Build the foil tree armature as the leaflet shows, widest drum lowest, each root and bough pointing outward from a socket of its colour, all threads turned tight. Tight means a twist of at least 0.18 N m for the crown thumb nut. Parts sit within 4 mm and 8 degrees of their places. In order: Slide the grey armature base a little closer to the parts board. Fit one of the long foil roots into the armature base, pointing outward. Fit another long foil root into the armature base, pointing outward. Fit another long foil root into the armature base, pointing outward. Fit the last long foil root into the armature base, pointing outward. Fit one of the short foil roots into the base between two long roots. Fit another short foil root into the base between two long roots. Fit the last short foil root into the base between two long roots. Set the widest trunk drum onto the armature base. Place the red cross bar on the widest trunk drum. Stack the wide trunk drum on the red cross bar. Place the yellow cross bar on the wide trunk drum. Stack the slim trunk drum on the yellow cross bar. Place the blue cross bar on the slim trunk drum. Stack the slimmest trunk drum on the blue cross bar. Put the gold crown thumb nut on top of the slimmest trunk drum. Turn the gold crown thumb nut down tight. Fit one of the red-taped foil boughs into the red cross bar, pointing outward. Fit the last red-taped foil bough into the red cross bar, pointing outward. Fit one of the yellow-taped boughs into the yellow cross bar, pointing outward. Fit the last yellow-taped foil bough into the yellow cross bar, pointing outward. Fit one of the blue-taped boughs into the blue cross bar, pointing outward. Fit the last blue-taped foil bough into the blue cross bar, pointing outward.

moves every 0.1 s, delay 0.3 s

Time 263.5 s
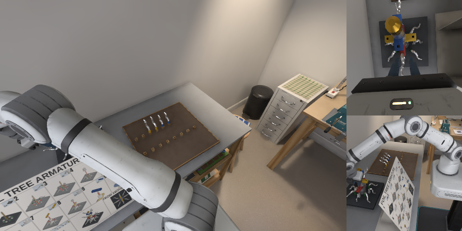C546 R370658356527593526557506418025e434566311

R554505509497519501503
R557510516497520501500
R556513520497519500500
R553514524497519500500
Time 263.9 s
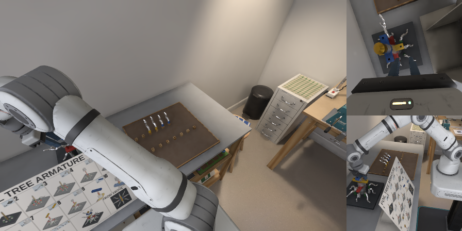C546 R380652353527594519540507409025e443555310

R551515527497519500500
R550515529498518499500
R550515530498518499500
R549515530498518499500
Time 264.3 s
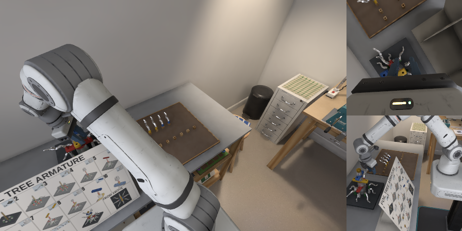C546 R405657361529595506511503401028e453549317

R549515530498519498500
R549516531499518498500
R549516531499518498500
R549516531499519498500
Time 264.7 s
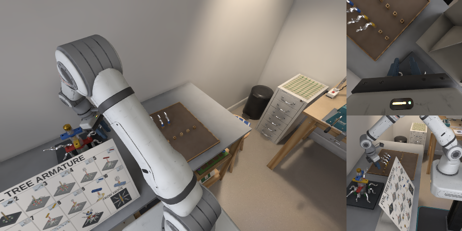C546 R425663373530595495485500401028e461549327

R548516530499519498500
R547517530500520498500
R545517529500520499500
R538518524500520499500
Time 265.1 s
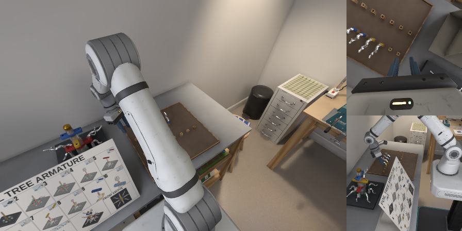C546 R444670386530594485460498408028e468552339

R529518518500518498500
R516517511500513498500
R507515505500508499500
R502509501
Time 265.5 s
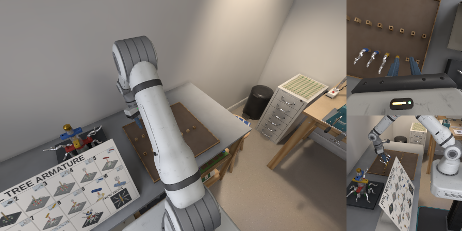C546 R462677397526594476436498423028e477558350

hold
hold
hold
R499500500
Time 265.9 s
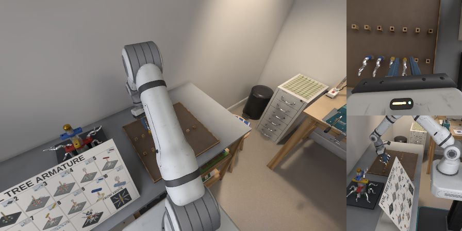C546 R467683400524593473426499433028e479563355

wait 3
R500506500
R500512500500499500500
R500518500
R500519500500499500500
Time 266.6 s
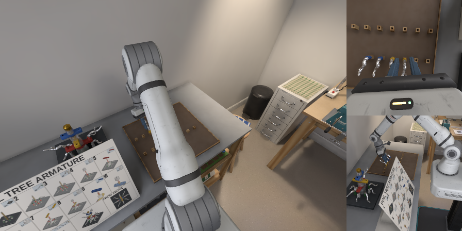C546 R467683400524593473426499432028e479563355

R500517499
R500514500
R500509500
R500505500
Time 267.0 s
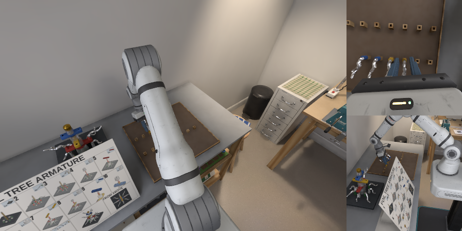C546 R467689400524593473427499432028e478567358

hold
hold
R500499500500500500484
hold
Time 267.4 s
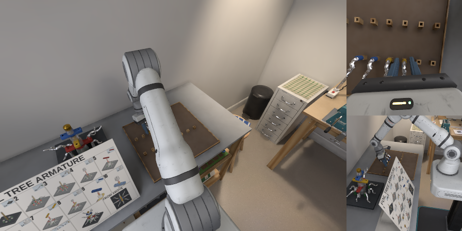C546 R467693400524593473427499431028e477569359

hold
R500500500
hold
hold
hold
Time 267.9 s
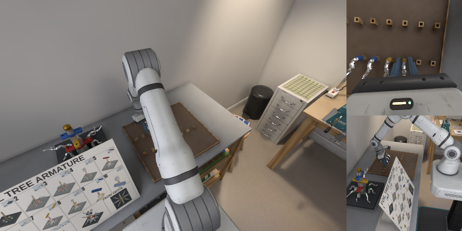C546 R467693400524593473427499431015e477569359

hold
R500497500
R500494500
R500490500
R500488500
R500483500
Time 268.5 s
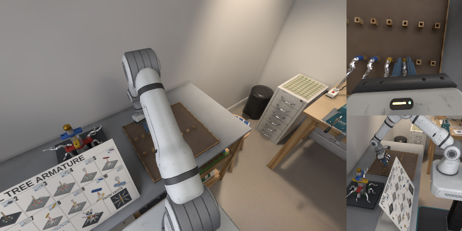C546 R467693400524593473427499432013e477569359

R498480500
R488478500
R476477499
R462476498
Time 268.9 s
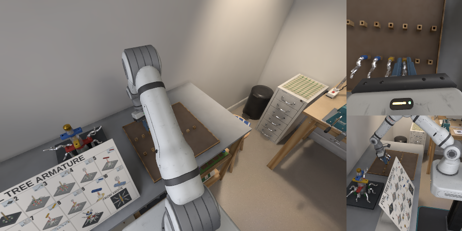C546 R467687400524593473427499432013e478566357

R453476496
R447476496
R445477495
R445478495500500501500
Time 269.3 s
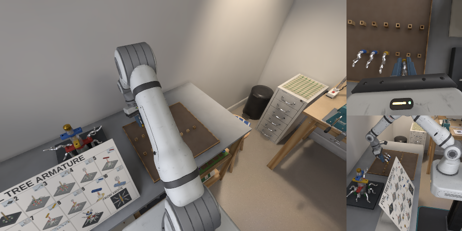C546 R455678400524593473427499431013e475563353

R445479495
R445479494
R444480493501501501500
R444483491
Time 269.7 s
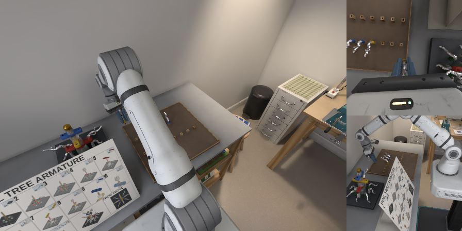C546 R433668398524593473427499431013e466564349

R444485488501500501500
R444488485501500501500
R444490483502500502500
R445492481
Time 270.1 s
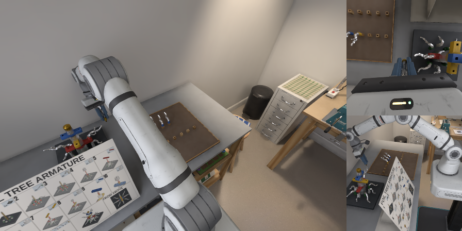C546 R411661394523594474427499432013e456569346

R446494481501500501500
R451497481501500501500
R459500484
R474505489501500501500
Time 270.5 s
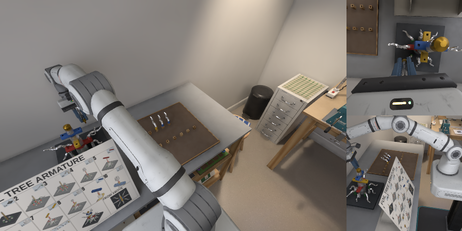C546 R388657387522595476427500432013e445578342

R487510495
R497508499500500500500
R500503500
hold
